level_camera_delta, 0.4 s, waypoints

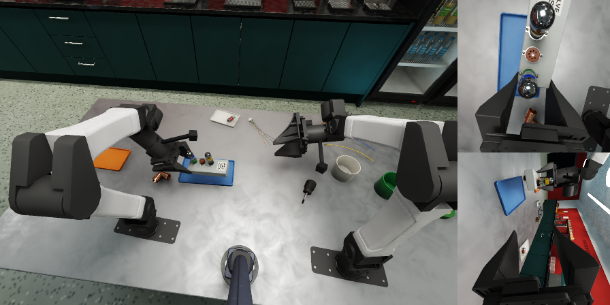R 155 490 393, -96 26 10, -26 -96 -6, 62. L -125 545 368, 45 89 -2, -18 7 -98, 49. Camera 1488, 0 79 61, 100 0 0

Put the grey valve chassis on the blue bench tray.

R610504522495537499499 L492516520496488511490
